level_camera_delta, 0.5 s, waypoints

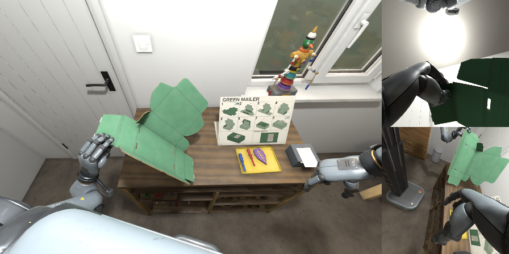R 406 511 159, 20 97 -17, -89 25 37, 53, tips 16 -1 124, 28 93 125, 6 44 75, -13 40 66. L -278 478 313, 50 -24 83, 0 96 28, 0, tips 17 -38 122, 24 -51 124, 6 -51 124, -13 -52 121. Base. Head 15 52. Camera 1662, 0 79 62, 100 0 0

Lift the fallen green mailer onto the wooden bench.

R500500500500500500501t500501500i500500500m500500500r500500500 L483546509494498505500t504477490i499518491m500508496r501507496 B500500500
